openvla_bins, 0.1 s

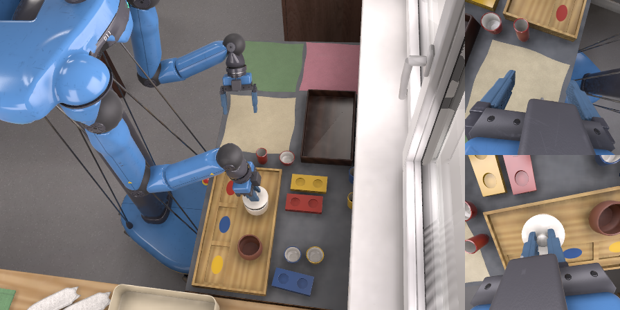R 69 122 1537, 34 52 78, -16 85 -50, 20. L 27 -158 1701, 10 92 39, -99 4 15, 94. Base. Camera 1479, -14 -52 -84

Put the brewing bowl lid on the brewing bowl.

128 128 129 128 128 128 46 128 128 128 128 128 128 255 128 128 128
